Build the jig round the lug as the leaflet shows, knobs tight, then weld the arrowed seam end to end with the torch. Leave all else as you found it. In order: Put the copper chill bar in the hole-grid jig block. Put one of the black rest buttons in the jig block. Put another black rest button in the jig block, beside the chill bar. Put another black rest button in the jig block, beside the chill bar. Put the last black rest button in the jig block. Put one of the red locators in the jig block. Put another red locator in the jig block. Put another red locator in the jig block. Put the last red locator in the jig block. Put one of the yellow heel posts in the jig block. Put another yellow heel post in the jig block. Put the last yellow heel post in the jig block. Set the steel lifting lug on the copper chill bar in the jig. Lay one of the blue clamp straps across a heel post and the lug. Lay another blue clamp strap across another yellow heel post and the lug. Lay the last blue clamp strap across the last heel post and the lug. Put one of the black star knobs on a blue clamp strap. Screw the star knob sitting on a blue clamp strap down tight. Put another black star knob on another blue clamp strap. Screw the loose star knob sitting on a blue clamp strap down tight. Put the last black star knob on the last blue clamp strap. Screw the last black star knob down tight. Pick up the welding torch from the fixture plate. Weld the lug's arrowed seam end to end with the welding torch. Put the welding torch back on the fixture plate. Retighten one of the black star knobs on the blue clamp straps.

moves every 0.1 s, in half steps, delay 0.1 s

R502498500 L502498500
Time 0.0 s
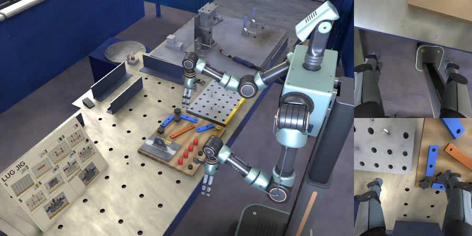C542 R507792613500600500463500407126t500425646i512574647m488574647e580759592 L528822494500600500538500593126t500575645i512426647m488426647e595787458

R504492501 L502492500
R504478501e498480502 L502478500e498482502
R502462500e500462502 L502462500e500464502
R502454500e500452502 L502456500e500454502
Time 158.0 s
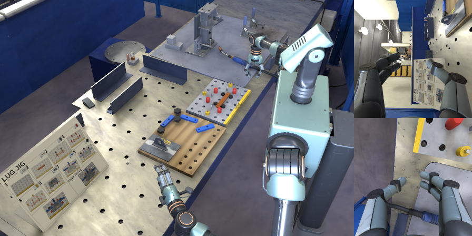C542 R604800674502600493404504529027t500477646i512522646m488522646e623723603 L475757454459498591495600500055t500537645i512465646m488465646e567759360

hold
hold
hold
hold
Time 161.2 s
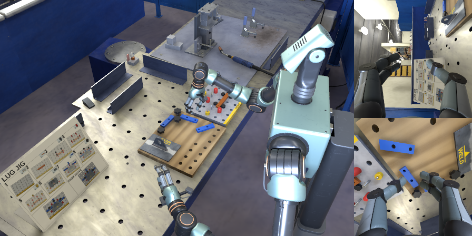C542 R507790582486599497421487440027t500477646i512522646m488522646e585766565 L475757454459498591495600500055t500537645i512465646m488465646e567759360

R414498411505474507500
R414498411506476501500
R412498411507476493500
R413500413508476489500
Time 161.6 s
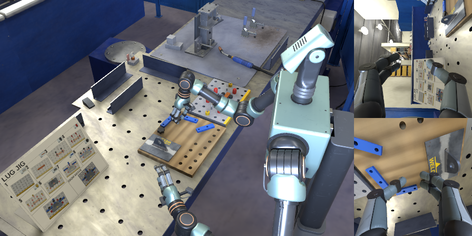C542 R488790564486599498433489427027t500477646i512522646m488522646e566765544 L475757454459498591495600500055t500537645i512465646m488465646e567759360

R411502413506474489500
R418504418504476489500
R432510431505480487500
R456518456503488486500
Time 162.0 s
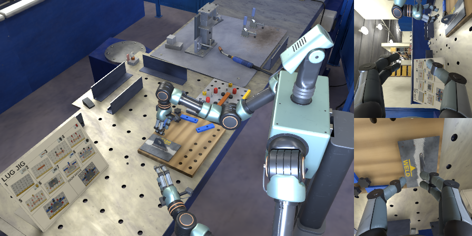C542 R470792547496600500446498416028t500477646i512522646m488522646e548752532 L474757453459498591495600500055t500537645i512465646m488465646e567759360

R478518477502494492500
R495508495500498498500
hold
hold
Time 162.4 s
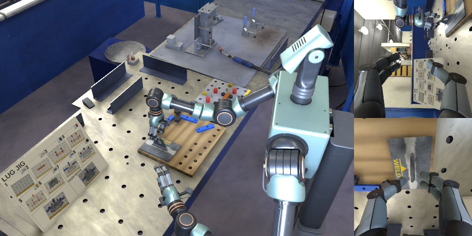C542 R467794544501600501448501414028t500477646i512522646m488522646e545748531 L475757454459498591495600500055t500537645i512465646m488465646e567759360

hold
hold
hold
R505500505
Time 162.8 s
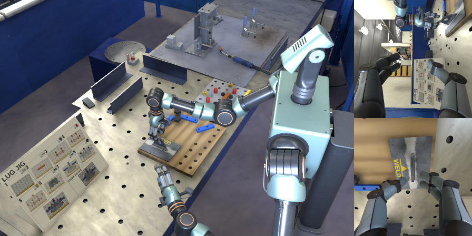C542 R467795544500600500448501414028t500477646i512522646m488522646e545748531 L475757454459498591495600500055t500537645i512465646m488465646e567759360

hold
hold
hold
hold
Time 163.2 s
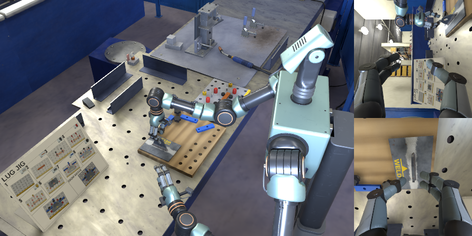C542 R467795545500600500448500414028t500477646i512522646m488522646e545748531 L475757454459498591495600500055t500537645i512465646m488465646e567759360

R502512500
R502528500 L504498501
R504536501
R504534501
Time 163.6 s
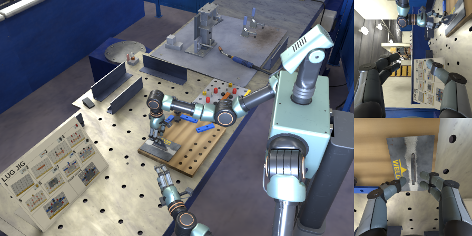C542 R467800545500600500448501414028t500477646i512522646m488522646e545749531 L475757454459498591495600500055t500537645i512465646m488465646e567759360

R504532501
R504526501
R504522501
R504520501
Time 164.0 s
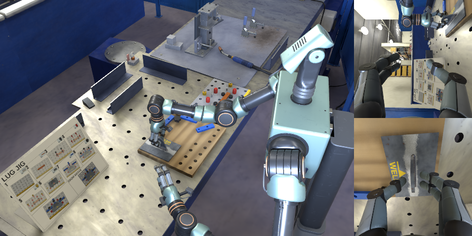C542 R467806544500600500448501414028t500477646i512522646m488522646e546749531 L475757454459498591495600500055t500537645i512465646m488465646e567759360

R504522501
R504518503
R504510503
hold
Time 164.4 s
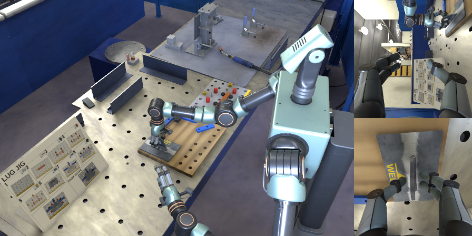C542 R467810545500600500448501414028t500477646i512522646m488522646e546750532 L475757454459498591495600500055t500537645i512465646m488465646e567759360

hold
R502498500
hold
hold
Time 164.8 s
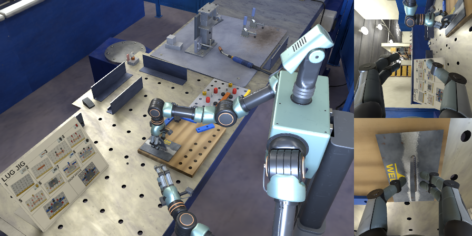C542 R467810545500600500448501414028t500477646i512522646m488522646e546749532 L475757454459498591495600500055t500537645i512465646m488465646e567759360

R504498501t500504500i500497500m500496500
Rt500505500i500496500
Rt500505500m500496500
Rt500505500i500496500m500495500
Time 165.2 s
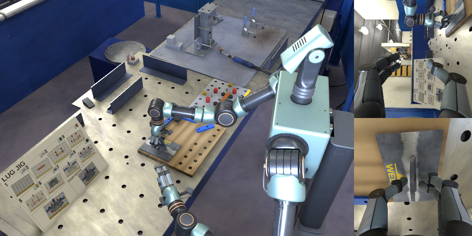C542 R467810544500600500448501414020t500481646i512519646m488518646e546750532 L475757454459498591495600500055t500537645i512465646m488465646e567759360

Rt500505500i500496500
Rt500505500i500496500m500495500
Rt500505500i500496500m500495500
Rt500505500i500496500m500495500
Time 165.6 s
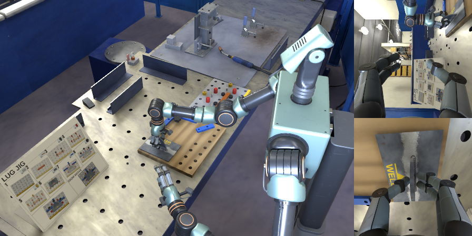C542 R467810544500600500448501414010t500487646i512515646m488513646e546750531 L475757454459498591495600500055t500537645i512465646m488465646e567759360

Rt500505500i500496500m500495500
Rt500501500i500496500m500495500
Ri500496500m500495500
Ri500496500m500500499
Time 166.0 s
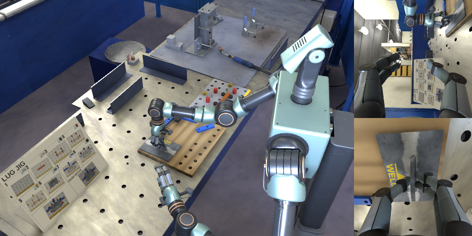C542 R467810544500600500448500414004t500489646i512510646m488510647e546750532 L475757454459498591495600500055t500537645i512465646m488465646e567759360

Ri500496500m500501499
Rt500502499i500501500m500498499
Rt500511495i500494497m500491497
Rt500520489i500486493m500483493
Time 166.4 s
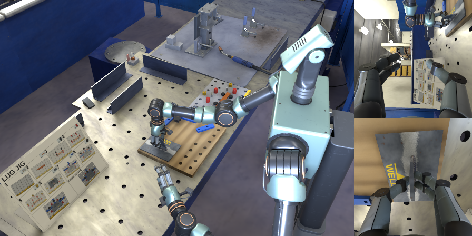C542 R467810544500600500448501414003t500489646i512509646m488509646e546750531 L475757454459498591495600500055t500537645i512465646m488465646e567759360

Rt500526485i500480490m500479490
Rm500479490
Ri500482491
R504492503
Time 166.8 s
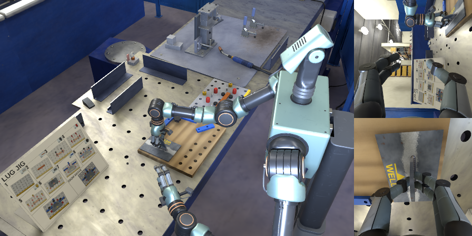C542 R467810544500600500448500414000t500491645i512508646m488508646e546750531 L475757454459498591495600500055t500537645i512465646m488465646e567759360

R504486503
R504476501
R502466500
R502456500
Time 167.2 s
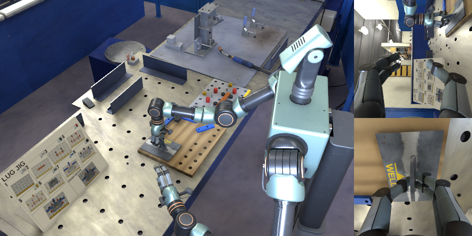C542 R467808545501600500448501414000t500491645i512508646m488508647e546750531 L474757454459498591495600500055t500537645i512465646m488465646e567759359

R502454500
R504450499
R504456499
hold
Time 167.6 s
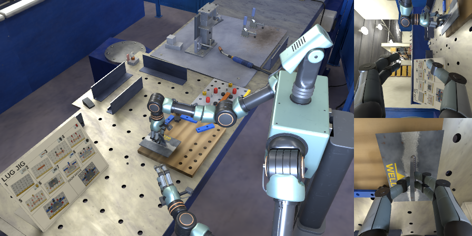C542 R467800545500600500448500414000t500491645i512508646m488508647e546749531 L474757454459498591495600500055t500537645i512465646m488465646e567758359

R504486501
hold
hold
hold
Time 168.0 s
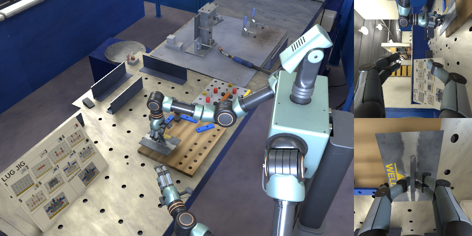C542 R467800545500600500448500414000t500491645i512508646m488508647e546749531 L474757454459498591495600500055t500537645i512465646m488465646e567759359

hold
hold
R506488499
Rt500524487m500479489
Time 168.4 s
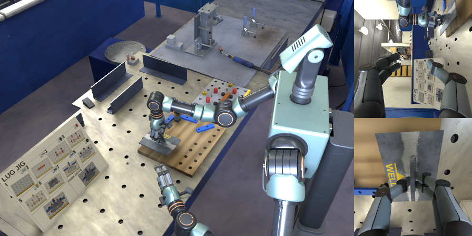C542 R467800545500600500448500414000t500491645i512508646m488508647e546749531 L474757454459498591495600500055t500537645i512465646m488465646e567758359

R504490499
hold
hold
R513470509500504500500
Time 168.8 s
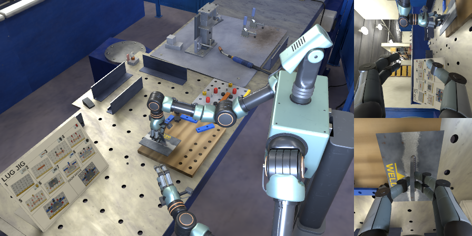C542 R467800544500600500448500414000t500491645i512508646m488508647e546749531 L474757454459498591495600500055t500537645i512465646m488465646e567758359

R523452519500508500500
R539450538500518500500
R556464556500526502500
R564478566501530506500
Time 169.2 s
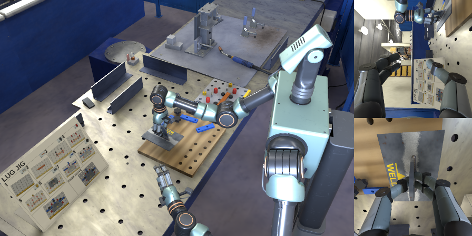C542 R474793551500600500439500421000t500491645i512508646m488508647e550754534 L474757454459498591495600500055t500537645i512465646m488465646e567758359

R568486569502532511500
R568490569504532513500
R566490568504532513500
R564490566498532512500
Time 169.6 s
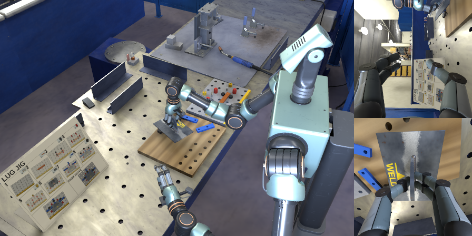C542 R487793565492600503422495437000t500491645i512508646m488508647e563764542 L475757454459498591495600499055t500537645i512465646m488465646e567759359

R566492566490532510500
R564492566489530506500
R564490568494530501500
R564490568495532497500
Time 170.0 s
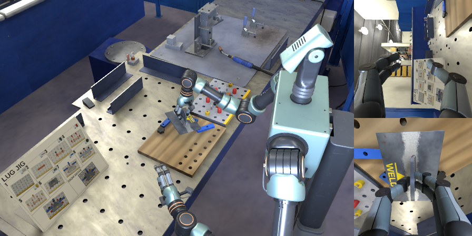C542 R500793579487599500411488457000t500491645i512508646m488507646e578767558 L475757454459498591495600499055t500537645i512465646m488465646e567759359

R562490566493532493500
R563490564496532491500
R564490566498532489500
R563490564500532488500
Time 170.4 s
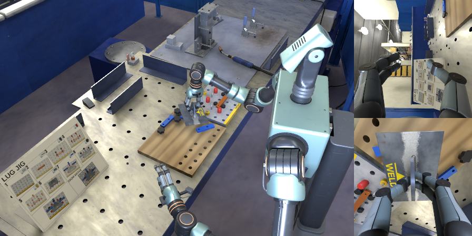C542 R513793593493600498403492479000t500491645i512508646m488507646e589763573 L475757454459498591495600499055t500537645i512465646m488465646e567759360

R564490566501532486500
R565490564502532488500m500478488
R565490564501532494500
R563490564500532498500
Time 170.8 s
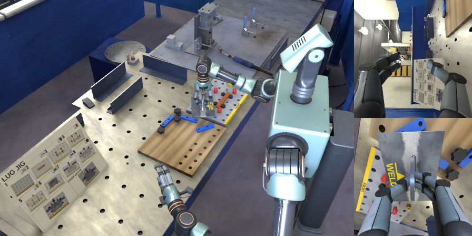C542 R526793607500600500400500502000t500491645i512508646m488507646e600756584 L475757454459498591495600499055t500537645i512465646m488465646e567759360

R566490566500532498500
R565490564500532500500
R565490564502532500500
R565488564502532500500
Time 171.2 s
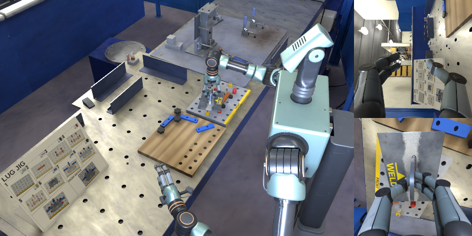C542 R540793621500600500403500526000t500491645i512508646m488507646e614744595 L475757454459498591495600499055t500537645i512465646m488465646e567759360

R563490562500532500500
R561494561500532500500
R560504557500530500500
R543514539500520500500
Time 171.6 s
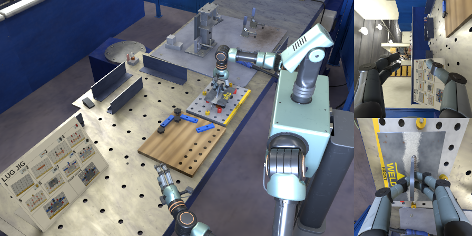C542 R552795634500600499412500547000t500491645i512508646m488507646e624729601 L475757454459498591495600499055t500537645i512465646m488465646e567759360

R528520522502512498500
R511512504502506500500
hold
hold
